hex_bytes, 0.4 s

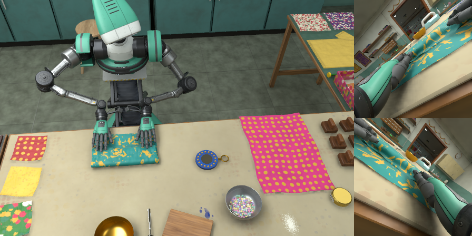R -368 1444 1074, 4 88 -48, 8 -48 -87, 30, tips 56 104 74, 27 143 97, 4 154 101, -17 145 97, -40 122 85. L -155 1443 1098, 5 88 -47, -8 47 88, 29, tips 55 -104 74, 27 -144 97, 4 -153 102, -18 -145 98, -40 -123 85. Base. Camera 2270, 1 75 66, 100 -1 0

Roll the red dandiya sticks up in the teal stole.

7FA85F839800800800B4D8008008008008008008017EA81580080080080080080080179F838800800800B77800800800800800800800800800800800800800800800800800800
